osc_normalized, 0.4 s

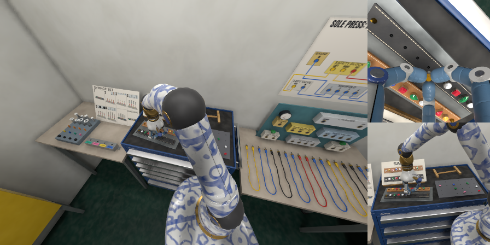R 479 215 1007, 1 0 -100, 26 97 0, 8, tips 0 -12 133, 10 6 133, -11 6 133. Base. Camera 18 138 1605, 66 -11 -74, -17 -99 0

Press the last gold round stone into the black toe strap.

[0.000, -0.001, -0.052, 0.000, 0.000, 0.000, 1.00, 0.000, 0.000, 0.000, 0.000, 0.000, 0.000, 0.000, 0.000, 0.000, 0.000, 0.000, 0.000]
